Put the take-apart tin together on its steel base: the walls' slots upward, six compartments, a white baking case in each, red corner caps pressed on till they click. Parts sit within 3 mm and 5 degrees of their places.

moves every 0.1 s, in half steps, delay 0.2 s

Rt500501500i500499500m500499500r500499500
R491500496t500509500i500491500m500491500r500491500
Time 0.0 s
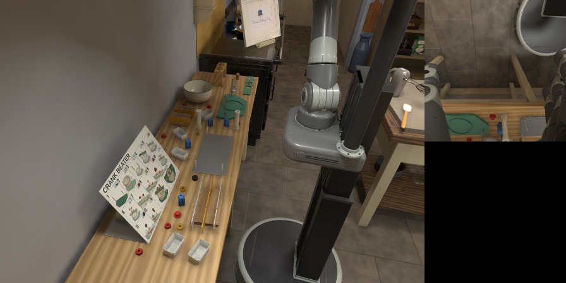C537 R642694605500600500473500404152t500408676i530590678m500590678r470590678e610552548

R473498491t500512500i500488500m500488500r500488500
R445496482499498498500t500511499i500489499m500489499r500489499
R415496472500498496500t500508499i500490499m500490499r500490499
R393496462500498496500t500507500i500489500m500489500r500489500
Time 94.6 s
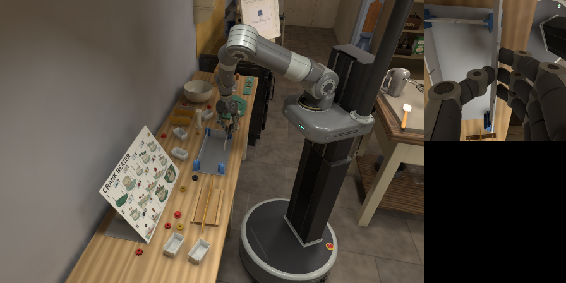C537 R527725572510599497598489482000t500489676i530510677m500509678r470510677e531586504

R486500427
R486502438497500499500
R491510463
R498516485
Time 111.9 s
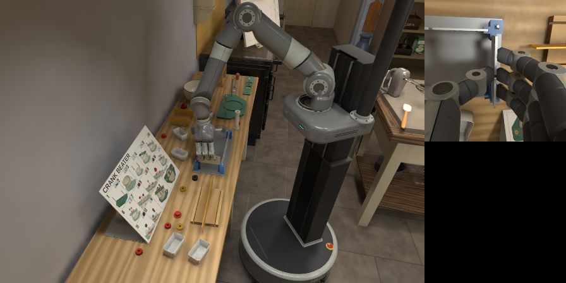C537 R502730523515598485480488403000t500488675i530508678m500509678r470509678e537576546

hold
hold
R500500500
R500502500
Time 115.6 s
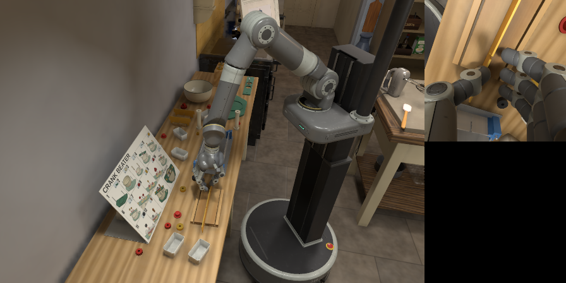C537 R501733476491599495401491486012t500481676i530517678m500517678r470517678e545573491

R501500452504536500500
R500500477503520501500
R500500493
hold
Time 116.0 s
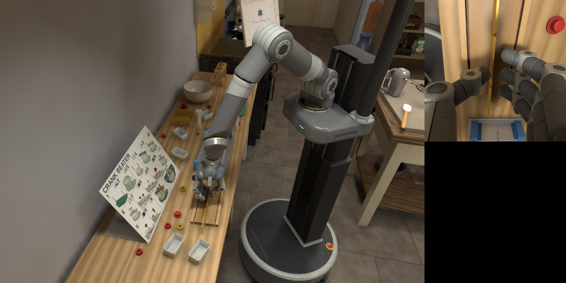C537 R501733465491600501401491514012t500481676i530517678m500517678r470517678e552576476

R500500500
R500500500
R500506500
R501516502
R499526503
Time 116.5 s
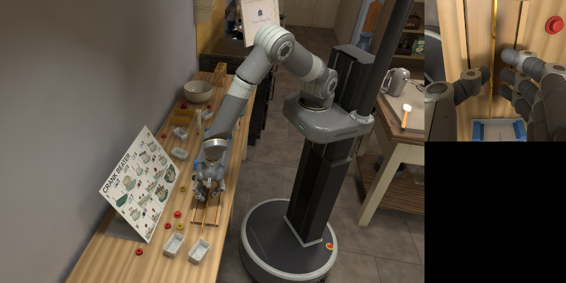C537 R501733465491600501401491514012t500481676i530517678m500517678r470517678e552577476

R498532501500502500500
R500530500
R500524500
R500514500
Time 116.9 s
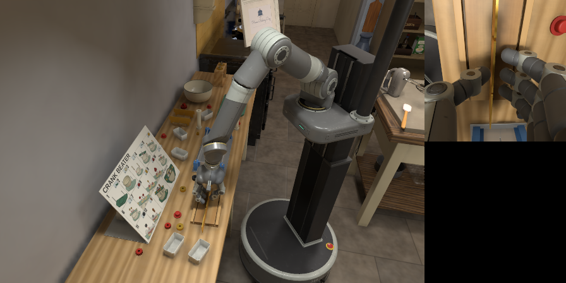C537 R501739465491600502402491515012t500481676i530517678m500517678r470517678e549582475

R501506502
hold
Rt500501500i500499500m500499500r500498500
Rt500505500i500495500m500495500r500495500
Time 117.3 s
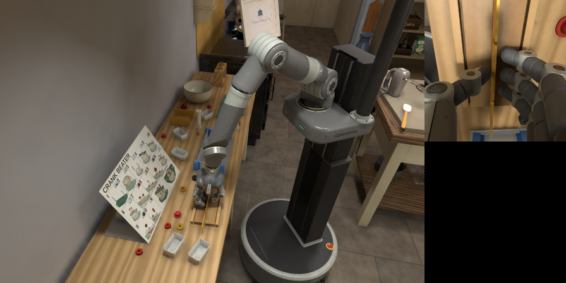C537 R501742465491600501402491515012t500481676i530517678m500517678r470517678e548583475

hold
Ri500495500m500495500r500495500
Rt500505500i500495500m500495500r500495500
Rt500504500i500495500m500495500r500495500
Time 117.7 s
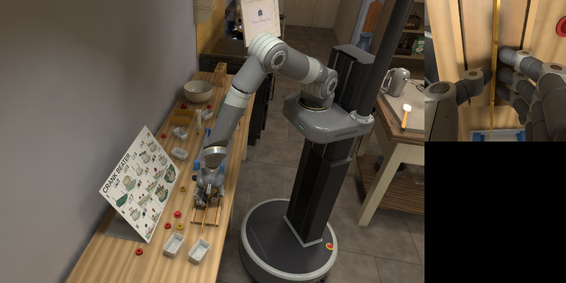C537 R501742465491600501402491515004t500485676i530512678m500512678r470512678e548583475

Rt500502500i500495500m500495500r500495500
Rt500505497i500498498m500498498r500497498
Rt500514493i500494497m500494497r500494497
Rt500522488i500491495m500491495r500491495
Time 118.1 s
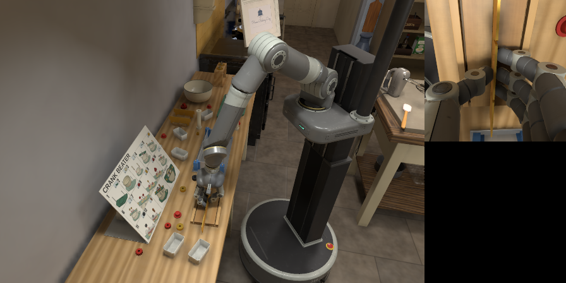C537 R501742465491600501402491515000t500486676i530509679m500509678r470509679e548583475

Ri500490495r500490495
Ri500489495m500489495r500489495
Rt500520490
R499498498
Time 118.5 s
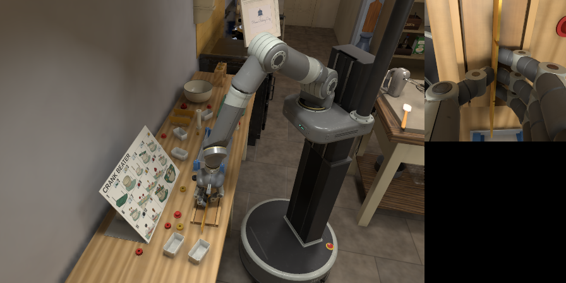C537 R501742465491600501402491515000t500488675i530509677m500509677r470509677e548583475

hold
hold
R500486500
R500472500
R501458502
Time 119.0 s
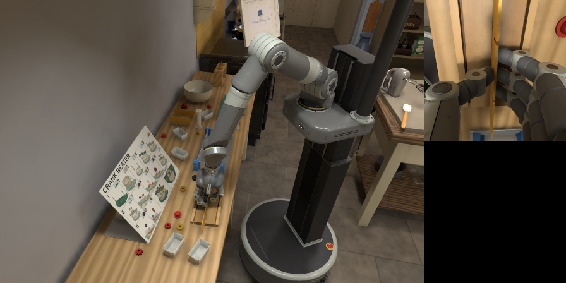C537 R501741465491600501402491515000t500488675i530509677m500509677r470509677e548583475

R500446504
R500440516
R503444536
R503462571
